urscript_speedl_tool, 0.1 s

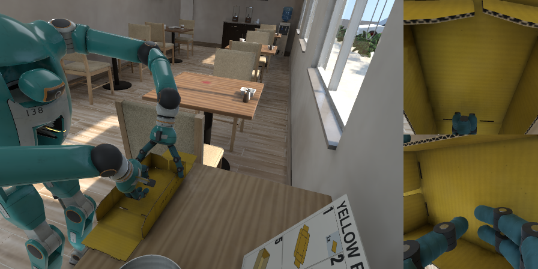R -149 503 567, 19 80 57, -26 60 -75, 7, tips 0 -11 145, 12 12 147, -12 14 148. L -115 495 645, -11 94 -32, 94 0 -34, 126, tips 0 82 142, 12 -78 144, -12 -77 145. Base. Camera 553, 3 48 87, 100 -6 0

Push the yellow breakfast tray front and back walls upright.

speedl(in_tool([0.008, 0.003, -0.004, -0.01, 0.00, 0.05]), a=5) # right
rq_move(246) # right
set_thumb([0.000, 0.000, 0.000]) # right
set_index([0.000, 0.000, 0.000]) # right
set_middle([0.000, 0.000, 0.000]) # right
speedl(in_tool([-0.012, -0.010, 0.005, 0.00, 0.00, 0.00]), a=5) # left
rq_move(1) # left
set_thumb([0.000, 0.002, -0.011]) # left
set_index([0.000, -0.014, -0.011]) # left
set_middle([0.000, -0.011, -0.011]) # left
set_base([0.000, 0.000, 0.00])
